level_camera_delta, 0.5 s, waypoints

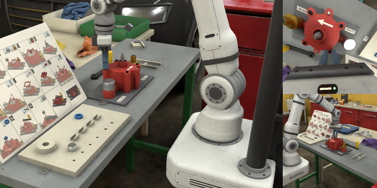R -125 474 1210, 0 100 1, 4 0 -100, 15. Camera 558, 1 44 90, 100 -1 0

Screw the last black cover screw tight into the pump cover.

R500499501500367500501
